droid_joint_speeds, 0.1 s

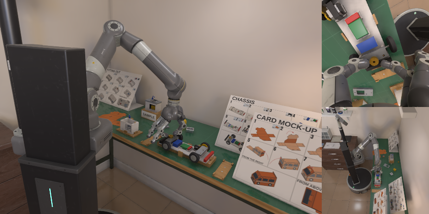R joints -2 43 -73 125 36 64 113, 286 -358 64, 0 1 -100, -58 81 0, 28, tips 0 -27 158, 30 111 168, 0 24 161, -30 108 169. Torso joints 691. Base. Camera -640 -450 539, 93 15 -33, 19 -98 7

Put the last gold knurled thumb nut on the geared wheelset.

[0.00, 0.00, 0.00, 0.00, 0.00, 0.00, 0.00, 0.82, 0.000, 0.000, 0.000, 0.000, 0.032, -0.023, 0.000, 0.000, 0.000, 0.000, 0.022, -0.026, 0.000, 0.000, 0.000, 0.00]
